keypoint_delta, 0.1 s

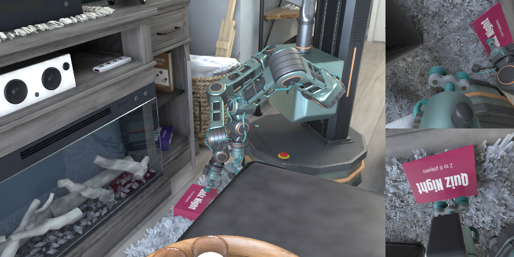R 30 980 1389, -29 96 4, 38 8 92, 40. L 140 789 1234, 0 100 0, -22 0 97, 40. Camera 1095, -2 44 90, 100 4 0

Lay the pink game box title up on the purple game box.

R499506500500501500500501500 L500506499499500501499500501
